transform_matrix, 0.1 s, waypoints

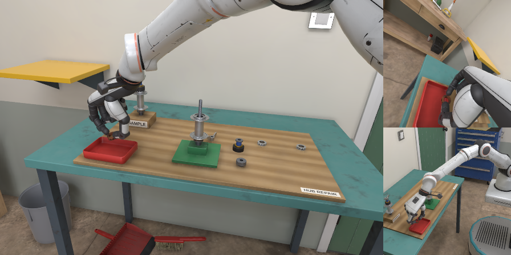R 539 650 60, 9 -2 -100, 35 94 1, 11, tips 24 43 155, 25 86 157, 9 64 89, -14 61 79, -31 59 72. Base. Camera -74 291 401, 90 17 -41, 20 -98 4
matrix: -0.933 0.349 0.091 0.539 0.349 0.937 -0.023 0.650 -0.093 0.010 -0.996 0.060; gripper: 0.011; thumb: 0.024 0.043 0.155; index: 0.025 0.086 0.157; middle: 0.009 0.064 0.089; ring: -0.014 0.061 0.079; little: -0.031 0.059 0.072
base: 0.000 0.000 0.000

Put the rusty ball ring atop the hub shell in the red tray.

matrix: -0.929 0.361 0.086 0.539 0.360 0.933 -0.025 0.651 -0.089 0.007 -0.996 0.059; gripper: 0.000; thumb: 0.025 0.057 0.149; index: 0.027 0.073 0.151; ring: -0.014 0.062 0.079
